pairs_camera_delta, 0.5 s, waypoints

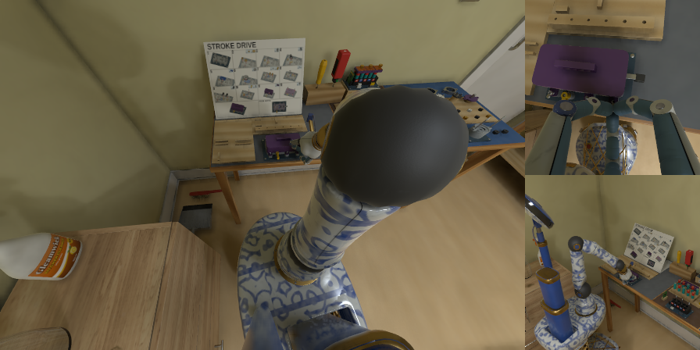R 147 -97 690, -21 4 98, 91 37 18, 3, tips 0 -8 133, 9 5 133, -9 5 132. Base. Head -14 57. Camera 563, 0 -54 -84

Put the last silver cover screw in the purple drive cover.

position x=-1 y=-1 z=+3 grip=-3 thumb thumb_x=+0 thumb_y=+2 thumb_z=-1 index index_x=-3 index_y=-1 index_z=-2 middle middle_x=+3 middle_y=-2 middle_z=-2 | base forward=+0 left=+0 turn_left=+0.0 | head pan=-0.1 tilt=+0.0
